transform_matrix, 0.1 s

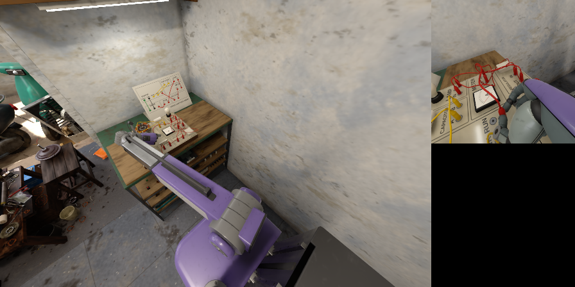R 803 -29 955, 62 -39 -68, -64 -76 -15, 0, tips 18 38 103, 19 59 104, 7 33 70, -8 29 64, -17 31 56. Base. Head -42 50. Camera 14 120 1673, 48 -43 -76, -67 -74 0
matrix: 0.452 -0.637 0.624 0.803 -0.527 -0.756 -0.389 -0.029 0.720 -0.153 -0.677 0.955; gripper: 0.000; thumb: 0.018 0.038 0.103; index: 0.019 0.059 0.104; middle: 0.007 0.033 0.070; ring: -0.008 0.029 0.064; little: -0.017 0.031 0.056
base: 0.000 0.000 0.000
head: -0.734 0.866

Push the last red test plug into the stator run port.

matrix: 0.453 -0.637 0.624 0.802 -0.527 -0.756 -0.389 -0.030 0.719 -0.153 -0.678 0.955; thumb: 0.019 0.044 0.100; index: 0.020 0.054 0.102; middle: 0.007 0.032 0.070; ring: -0.009 0.028 0.062; little: -0.016 0.031 0.057
